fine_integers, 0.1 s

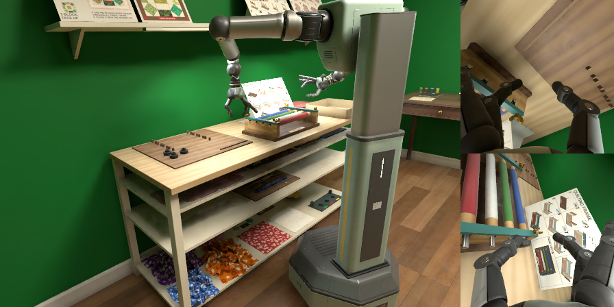R 629 -127 205, 24 89 -38, 68 12 72, 52, tips 0 -35 145, 23 102 129, 0 34 146, -23 103 129. L 432 420 155, -1 -4 -100, 38 93 -4, 50, tips 0 35 145, 23 -102 129, 0 -33 147, -23 -101 131. Base. Camera -1069 953 503, 90 -29 -34, -32 -95 -5
62896,-12718,20478,-10998,-21696,-16035,5153,0,-3512,14468,2303,10249,12918,0,3411,14629,-2303,10261,12889,43161,42002,15516,-6010,-30795,584,5026,0,3493,14499,2303,-10245,12908,0,-3303,14701,-2303,-10063,13098,0,0,0

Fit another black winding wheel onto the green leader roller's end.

57192,-13504,21176,-10979,-21093,-16507,5173,0,-3526,14454,2303,10297,12840,0,3381,14626,-2303,10267,12882,41791,47188,14496,-1402,-31377,539,5025,0,3510,14490,2303,-10202,12914,0,-3317,14698,-2303,-10289,12878,-4,25,4
